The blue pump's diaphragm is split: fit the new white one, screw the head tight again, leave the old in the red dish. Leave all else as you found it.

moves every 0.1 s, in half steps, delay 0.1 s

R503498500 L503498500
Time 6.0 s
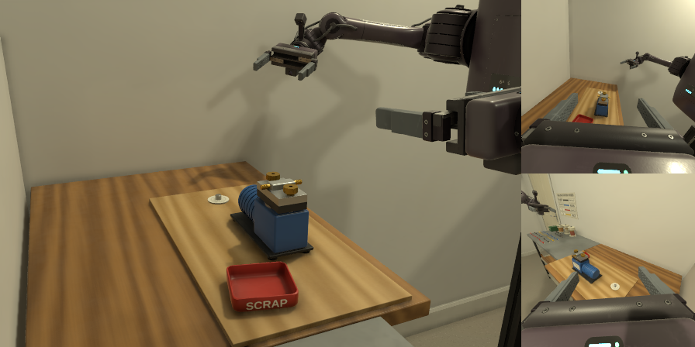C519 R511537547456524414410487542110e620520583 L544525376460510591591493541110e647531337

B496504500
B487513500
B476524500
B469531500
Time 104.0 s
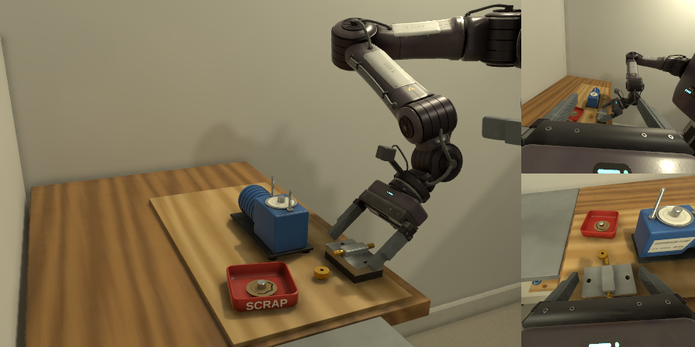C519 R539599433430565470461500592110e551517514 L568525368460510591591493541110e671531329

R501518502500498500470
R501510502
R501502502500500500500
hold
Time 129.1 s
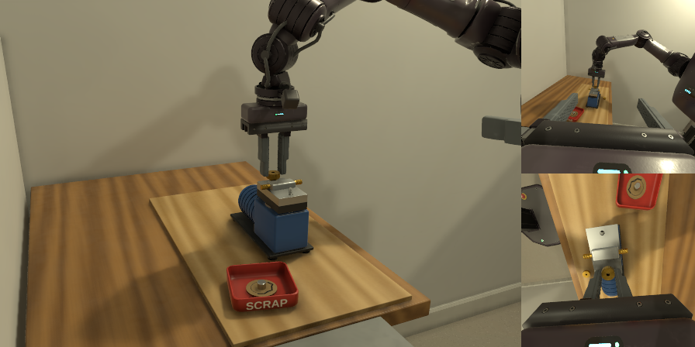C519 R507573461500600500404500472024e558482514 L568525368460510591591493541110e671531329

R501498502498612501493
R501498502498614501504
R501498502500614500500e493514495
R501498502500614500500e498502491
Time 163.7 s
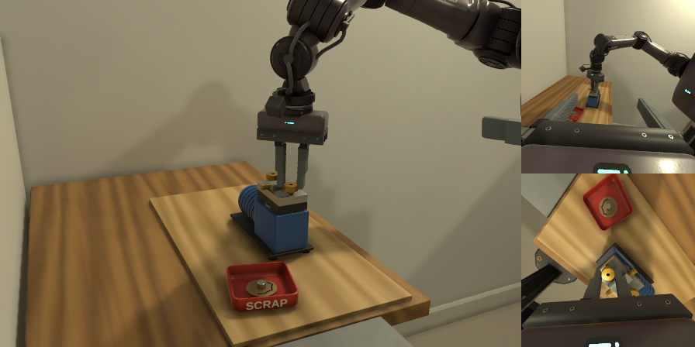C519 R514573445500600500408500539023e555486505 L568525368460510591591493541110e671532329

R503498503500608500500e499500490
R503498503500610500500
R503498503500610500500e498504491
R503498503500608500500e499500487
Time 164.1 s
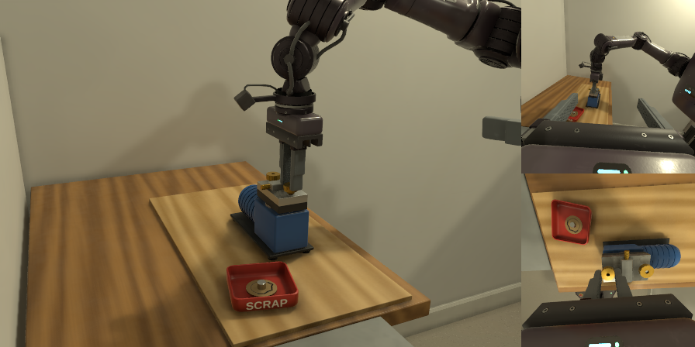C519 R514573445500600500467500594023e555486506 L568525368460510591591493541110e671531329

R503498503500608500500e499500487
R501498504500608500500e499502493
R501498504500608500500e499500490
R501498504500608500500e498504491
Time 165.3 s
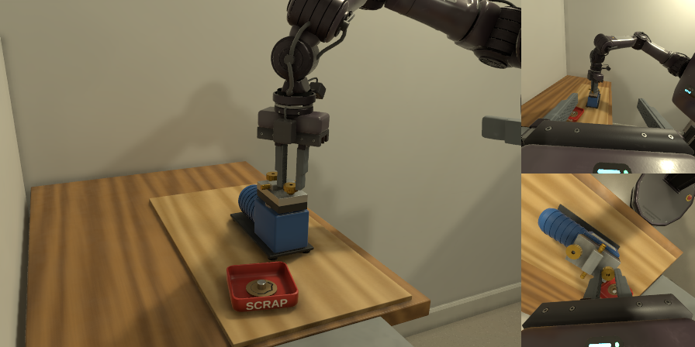C519 R514573445500600500584500446023e555486505 L568525368460510591591493541110e671531329

R503498503500578500508e501500492
R503498503499548498500e502496490
R503498503500524500500
hold
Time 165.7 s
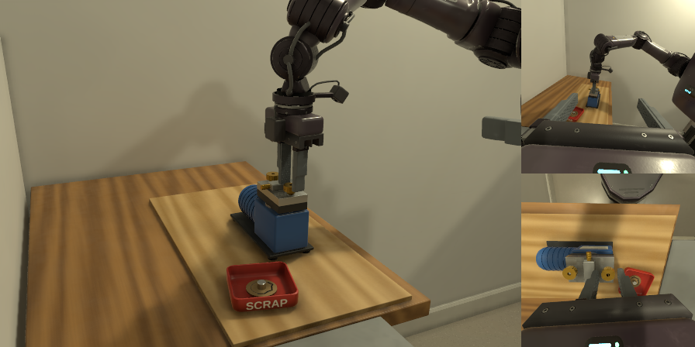C519 R514573445500600500547500412033e555485505 L568525368460510591591493541110e671531329

hold
hold
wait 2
R503498503500484500500
R503498503500464500500
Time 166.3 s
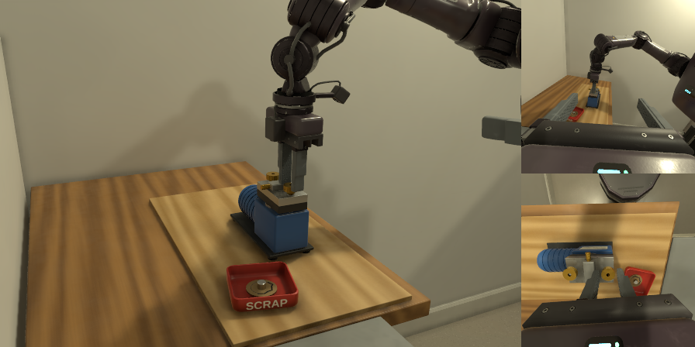C519 R514573445500600500546500411031e555485505 L568525368460510591591493541110e671531329

R503498503500434500500e505486488
R503498503499406498500
R500498503499394498500
R500500503500392500500
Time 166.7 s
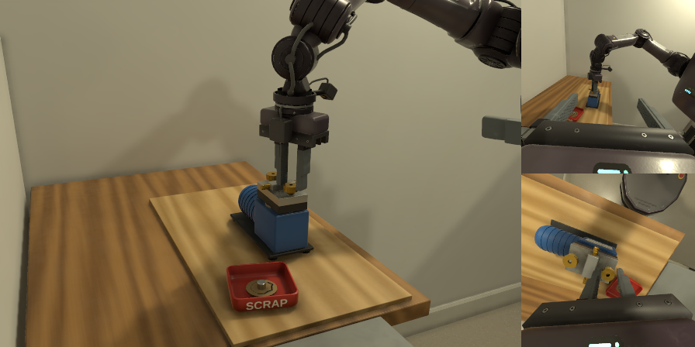C519 R514573445500600500582500443031e557482504 L568525368460510591591493541110e671531329

R501500502498392501500e502496490
R503498503498392501500e499502496
R502498506500392500500e498506494
R503498503500392500500
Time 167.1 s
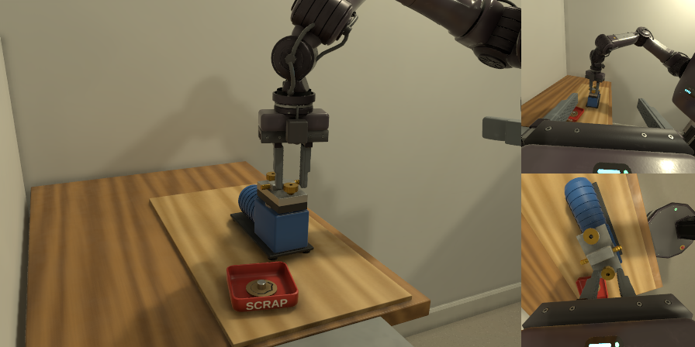C519 R514573445500600500598500521031e558481503 L568525368460510591591493541110e671531329

R501500502500392500500e496506493
R501498502500392500500
R501500504500392500500e498504494
R503498503498390501500e497508497
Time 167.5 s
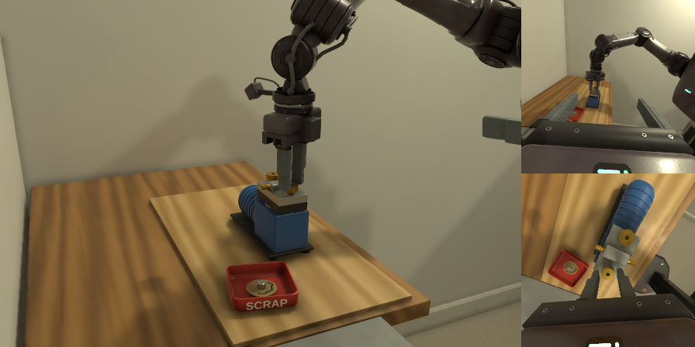C519 R514573445500600500551500586031e557480503 L568525368460510591591493541110e671531329

R503500503500392500500
R501498502500392500500e498504491
R501498502500392500500
R501500504500392500500e498504494
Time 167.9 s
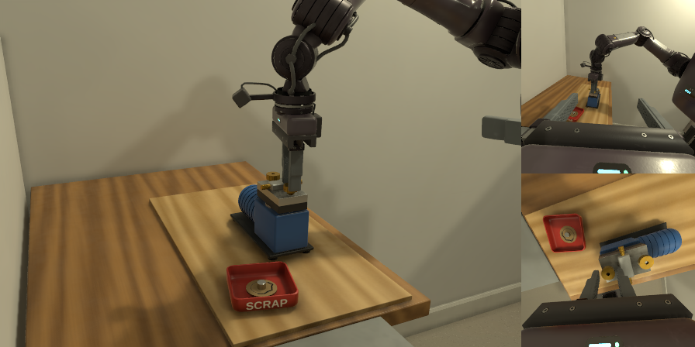C519 R514573444500600500470500595031e557481503 L568525368460510591591493541110e671531329

R501498504500392500500e497508497
R501500504500392500500
R501500502499392498500e499504493
R503498503500392500500e498506494
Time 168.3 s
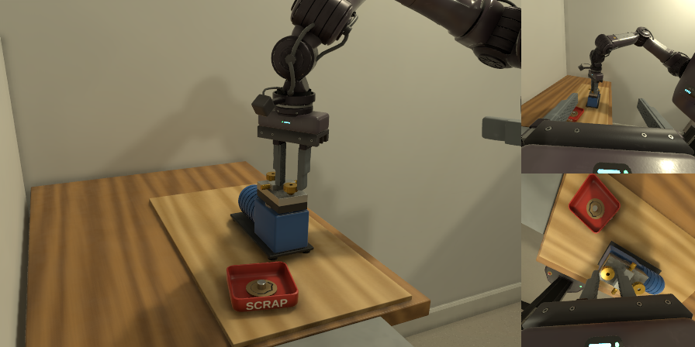C519 R514573445500600500410500543031e558480503 L568525368460510591591493541110e671531329

R503500503500392500500e498504494
R501498502500396500488e499502493
R503500503500422500500
R503498503500454500500
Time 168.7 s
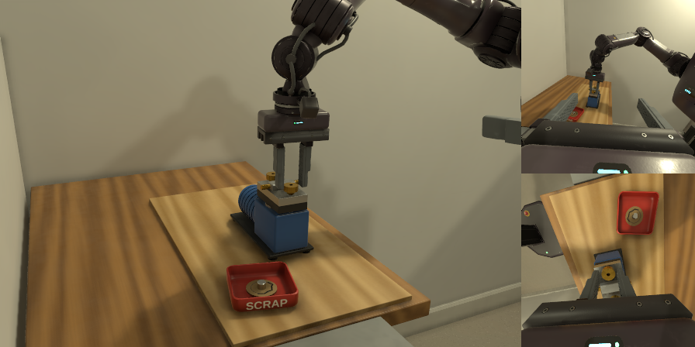C519 R514573445500600500407500464031e557481503 L568525368460510591591493541110e671531329

R503498503500492500500
R503498503499528498500
R503498503499566498500
R503498503500594500494
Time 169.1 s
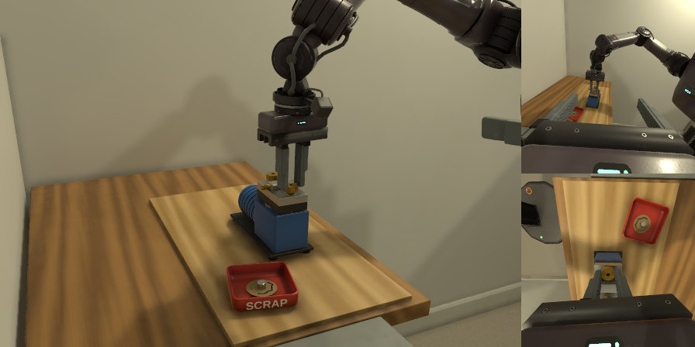C519 R514573445500600500411500455023e558480503 L568525368460510591591493541110e671531329

R503498503500606500500
R503498503500608500500
R503498503500608500500e492520497
R503498503500610500500e498506494
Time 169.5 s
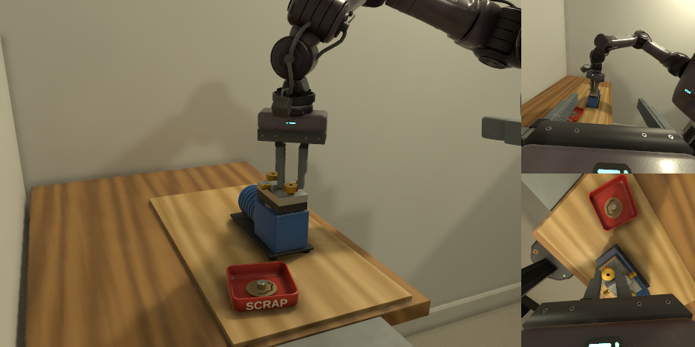C519 R514573445500600500404500529023e555485505 L568525368460510591591493541110e671531329

R503498503500610500500e502496493
R503498503500608500500e501500492
R503498503500608500500e499502490
R503498503500608500500e498504491
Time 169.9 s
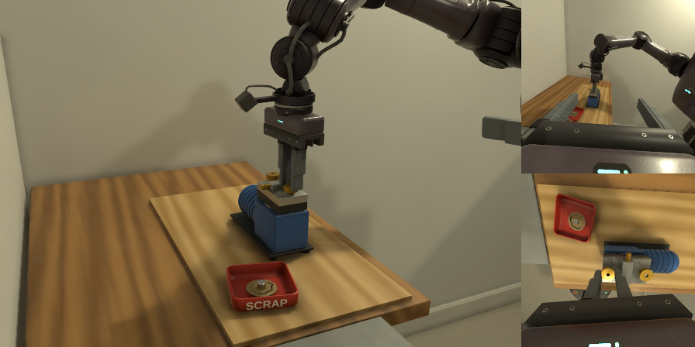C519 R514573445500600500457500590023e555486505 L568525368460510591591493541110e671531329

R503498503500608500500e498502491
R503498503500608500500e498504491
R503498503500608500500e499502490
R503498503500608500500e498506491
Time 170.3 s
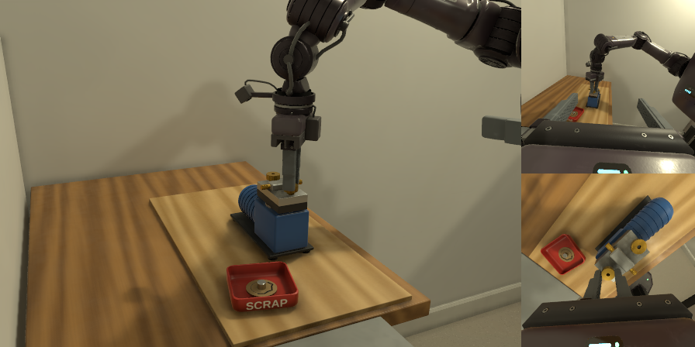C519 R514573445500600500537500593023e555486505 L568525368460510591591493541110e671531329

R503498503500608500500e499502493
R503498503500610500500e499502490
R503498503500610500500e501498489
R503498503500608500500
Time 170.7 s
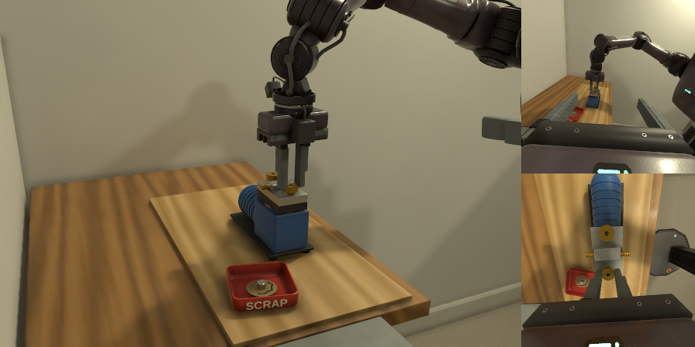C519 R514573445500600500594500535023e555486505 L568525368460510591591493541110e671531329

R503498503500608500500e498504491
R503498503500608500500e499502493
R503498503500608500500e501498492
R503498503500604500510
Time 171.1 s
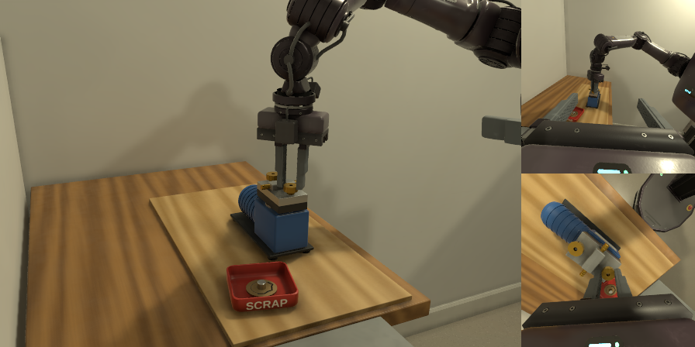C519 R514573445500600500589500455023e555486505 L568525368460510591591493541110e671531329

R503498503500578500508e498508494
R503498503500546500500e501498492
R503498503500508500500e505486488
R503496503500472500500e505486488
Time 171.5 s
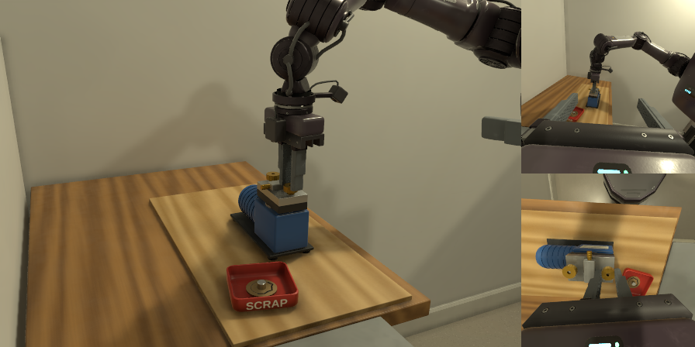C519 R514573445500600500549500413027e555486505 L568525368460510591591493541110e671531329

R503498503500434500500
R501500502500406500500
R500500503500394500500
R500498503500392500500
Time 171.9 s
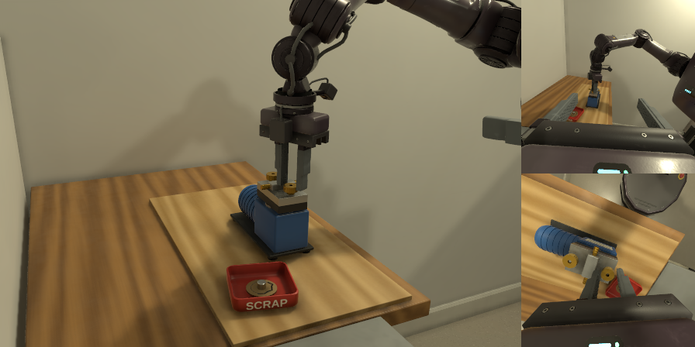C519 R514573445500600501582500443031e556483504 L568525368460510591591493541110e671531329

R503498503500392500500
R503498503500392500500e500500494
R503498503499392498500e497508497
R501500504499392498500
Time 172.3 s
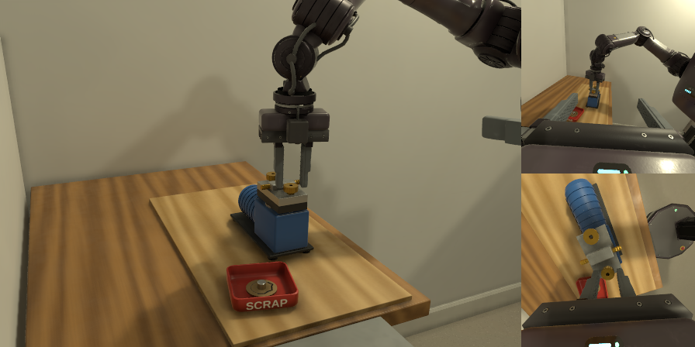C519 R514573445500600500598500522031e558480503 L568525368460510591591493541110e671531329

R500498503500392500500e498506494
R501498502500392500500
R503500503500392500500e498504494
R503498503498390501500e497506497
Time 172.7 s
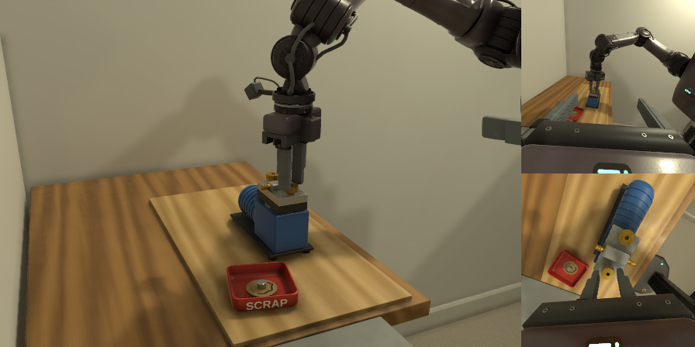C519 R514573445501600500551499586031e557480503 L568525368460510591591493541110e671531329

R501500504500390500500
R501500502500392500500e499504493
R501498502500392500500
R501500504500392500500e498504494
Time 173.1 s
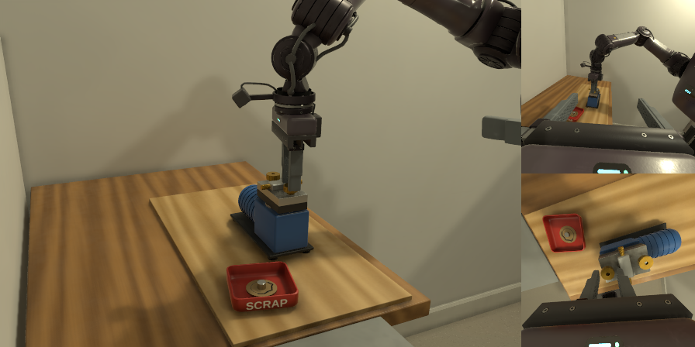C519 R514573445500600500470500595031e558480503 L568525368460510591591493541110e671531329

R503498503500392500500e496508498
R503500503499392498500
R501498502499392498500e499504493
R503498503500392500500
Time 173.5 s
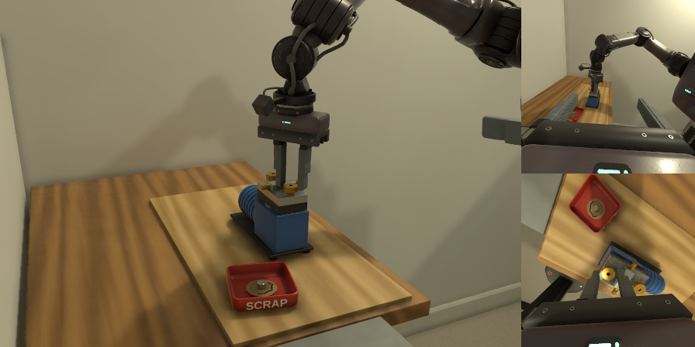C519 R514573445500600500410500543031e558480503 L568525368460510591591493541110e671531329

R501500504500392500500e498504494
R500498503500396500488
R501500504500422500500e499502493
R503498503500452500500
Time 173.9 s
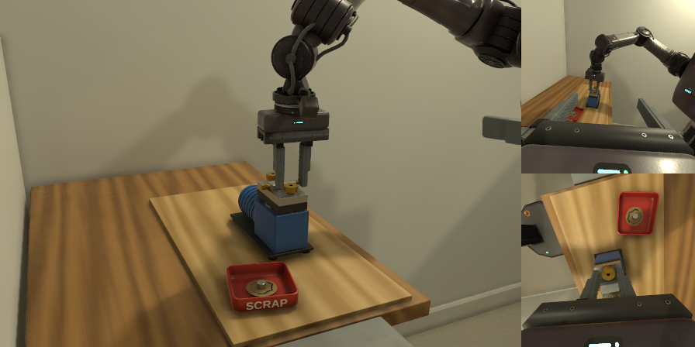C519 R514573445500600500407500463031e558480503 L568525368460510591591493541110e671531329

R501498502500478500500
hold
hold
hold
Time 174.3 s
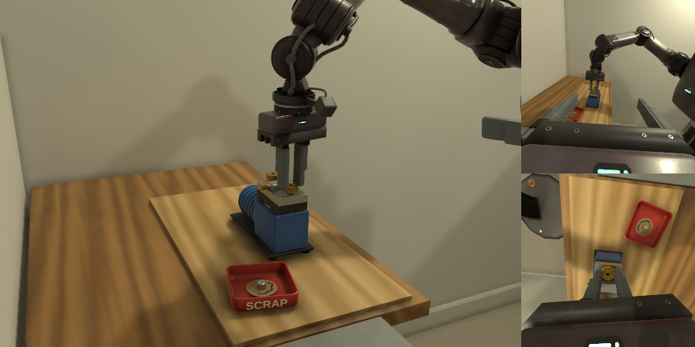C519 R514573445500600501417500444024e558480503 L568525368460510591591493541110e671531329

R503498503497500500494
hold
R503500503500500500500
hold
hold
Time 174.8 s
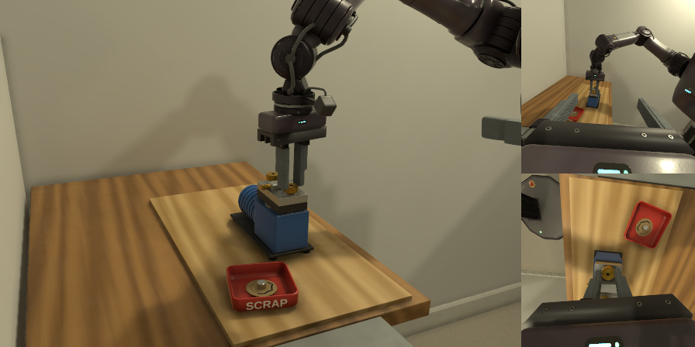C519 R514573445500600500417500444023e558480503 L568525368460510591591493541110e671531329

R503500503500516500500
R503500503500536500500
R503500503500566500500
R503500503500594500500
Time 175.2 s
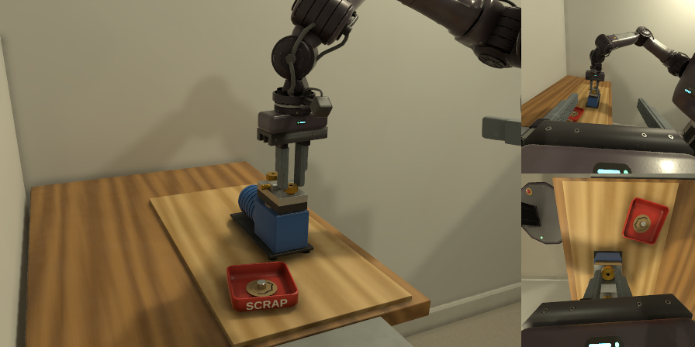C519 R514573445500600500411500455023e557480503 L568525368460510591591493541110e671531329

R503500503500606500500
R503500503500608500500
R503500503498608501500e493516498
R503500503498608501500e499504496
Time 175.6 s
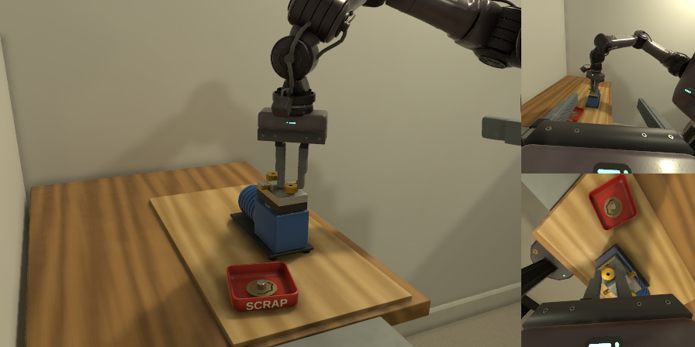C519 R514573445500600501404500529023e555485505 L568525368460510591591493541110e671531329

R503500503500608500500
R503500503500608500500e498504489
R503500503500608500500e499500490
R503500503500608500500e501498492
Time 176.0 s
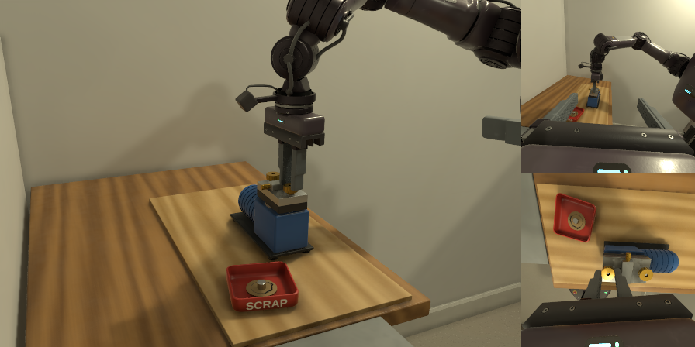C519 R514573445500600500457500590023e555486505 L568525368460510591591493541110e671531329

R503500503500610500500
R503500503500608500500e498504491
R503500503500608500500e502496490
R503500503500608500500e501500492
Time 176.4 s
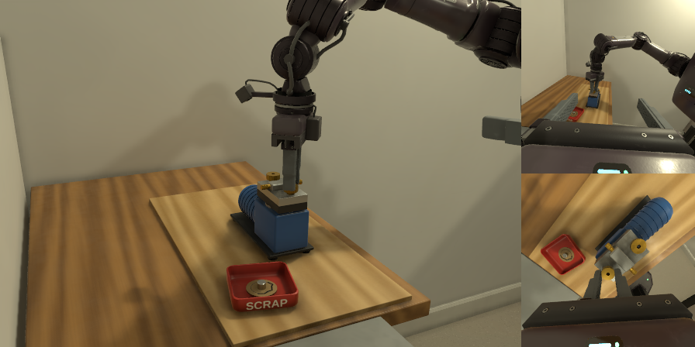C519 R514573445500600500537500593023e555486505 L568525368460510591591493541110e671531329

R501500504500610500500e499502493
R501498504500608500500e498504491
R501500504500608500500e498504491
R503500503500610500500e499504493
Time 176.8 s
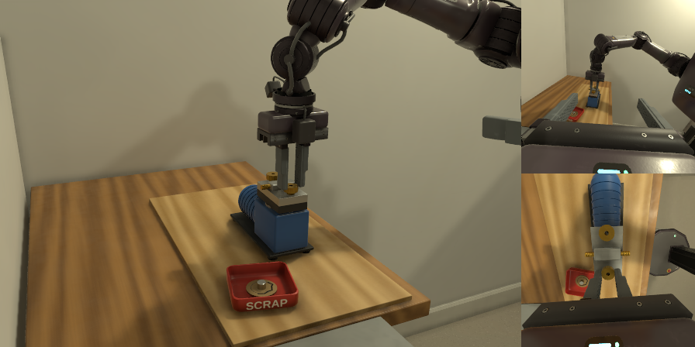C519 R514573444500600500593500536023e555486505 L568525368460510591591493541110e671531329

R503500503500608500500e499502493
R503500503500608500500e499504493
R504500505500610500500e499502493
R504498505500604500510e498504491
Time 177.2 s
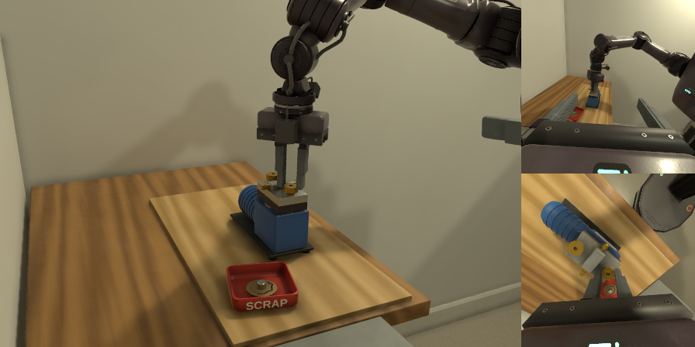C519 R514573444500600500590500456023e555486505 L568525368460510591591493541110e671531329

R504498505500578500508
R504498505500546500500
R503498503500508500500
R500498503500474500500
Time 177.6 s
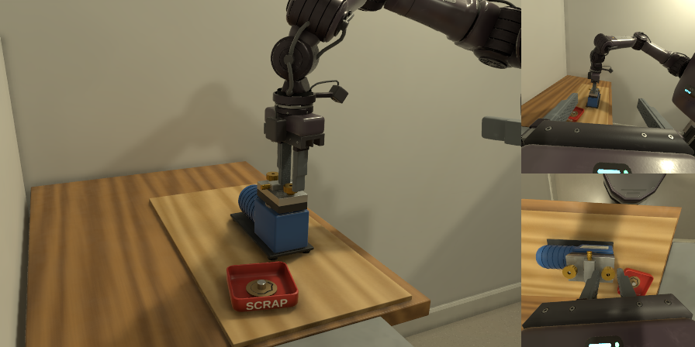C519 R514573445500600500549500413033e555487506 L568525368460510591591493541110e671531329

R501498502500434500500e505486488
R501498502500406500500
R501498502500394500500
R503498503500392500500e508480485
